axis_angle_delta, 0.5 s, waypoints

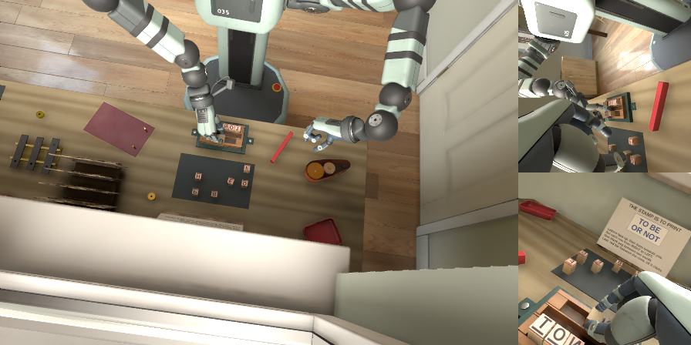R 458 11 47, 4 42 -91, 100 0 5, 6, tips 13 26 104, 13 52 105, 6 38 52, -9 36 47. L 487 262 171, 38 -30 -88, 61 79 0, 13, tips 12 -21 104, 13 -58 105, 6 -36 62, -9 -34 55. Base. Camera 857 101 1026, -30 4 -95, -14 99 8

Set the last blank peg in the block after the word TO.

right position: -0.1 -0.1 -0.9; gripper: 0.0; thumb: 0.1 1.0 -0.3; index: 0.2 -1.0 -0.3; middle: 0.0 0.0 0.0; ring: 0.0 0.0 0.0
left position: 0.0 0.0 0.0; gripper: 1.3; thumb: 0.0 0.0 0.0; index: 0.0 0.0 0.0; middle: 0.0 0.0 0.0; ring: 0.0 0.0 0.0
base: 0.0 0.0 0.0
